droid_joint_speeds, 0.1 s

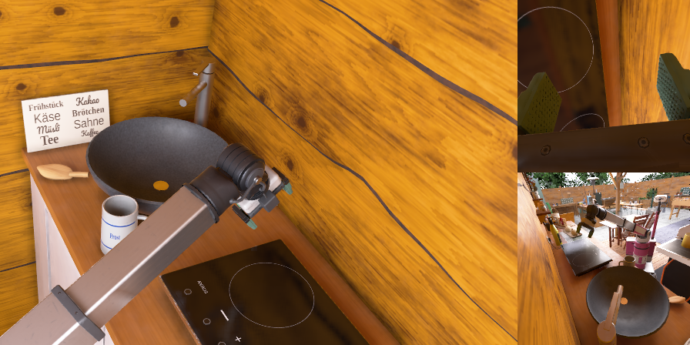R joints 32 117 187 249 2 -79 95, 771 -526 296, 54 -29 -79, 62 -50 61, 94. Camera -233 -610 1089, 81 9 -58, 23 -96 17

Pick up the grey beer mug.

[-0.23, 0.02, -0.069, -0.073, -0.39, -0.06, -1.11, 0.00]
